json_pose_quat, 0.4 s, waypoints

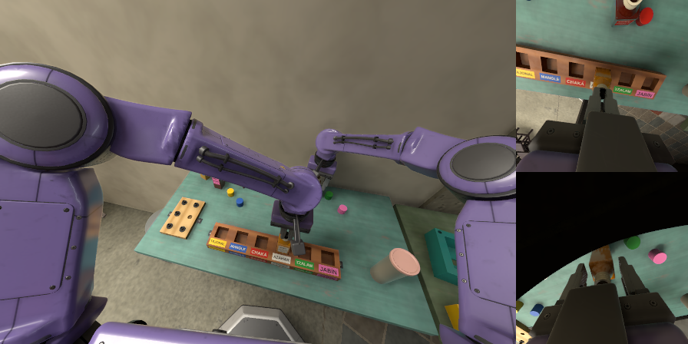R 599 -184 824, 1 0 -100, -32 -95 0, 60. L 349 -55 885, 1 0 -100, -14 -99 0, 10. Base. Head 5 46. Camera 127 9 1361, 69 6 -72, 9 -100 0
{"right": {"position": [0.599, -0.184, 0.824], "rotation": [0.001, 0.987, -0.163, 0.004], "gripper": 0.060}, "left": {"position": [0.349, -0.055, 0.885], "rotation": [0.002, 0.998, -0.070, 0.004], "gripper": 0.010}, "base": [0.000, 0.000, 0.000], "head": [0.088, 0.804]}

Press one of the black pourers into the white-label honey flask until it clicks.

{"right": {"position": [0.601, -0.185, 0.822], "rotation": [0.001, 0.987, -0.163, 0.002]}, "left": {"rotation": [-0.001, 0.997, -0.071, -0.001], "gripper": 0.008}, "head": [0.090, 0.804]}
